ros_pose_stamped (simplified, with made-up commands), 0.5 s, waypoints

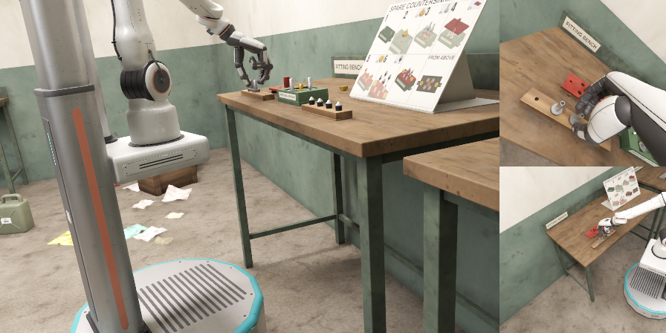R 531 136 924, 4 -1 -100, 96 -29 4, 28, tips 21 42 176, 34 91 178, 9 91 178, -14 57 94, -30 55 84. Base. Camera -375 -1227 1058, 50 82 -28, 83 -55 -11
pose: {position: {x: 0.5312, y: 0.1356, z: 0.9241}, orientation: {x: 0.802, y: 0.598, z: 0.015, w: 0.016}}
gripper: {position: 0.0283}
thumb: {thumb_x: 0.0214, thumb_y: 0.0417, thumb_z: 0.1764}
index: {index_x: 0.0340, index_y: 0.0914, index_z: 0.1780}
middle: {middle_x: 0.0091, middle_y: 0.0911, middle_z: 0.1780}
ring: {ring_x: -0.0139, ring_y: 0.0570, ring_z: 0.0941}
little: {little_x: -0.0304, little_y: 0.0553, little_z: 0.0844}
base: {forward: 0.0000, left: 0.0000, turn_left: 0.000}

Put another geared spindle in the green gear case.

pose: {position: {x: 0.5313, y: 0.1356, z: 0.9241}, orientation: {x: 0.802, y: 0.598, z: 0.015, w: 0.016}}
gripper: {position: 0.0159}
thumb: {thumb_x: 0.0215, thumb_y: 0.0476, thumb_z: 0.1765}
index: {index_x: 0.0340, index_y: 0.0838, index_z: 0.1781}
middle: {middle_x: 0.0091, middle_y: 0.0834, middle_z: 0.1781}
ring: {ring_x: -0.0139, ring_y: 0.0571, ring_z: 0.0941}
little: {little_x: -0.0297, little_y: 0.0554, little_z: 0.0838}
base: {forward: 0.0000, left: -0.0001, turn_left: 0.000}
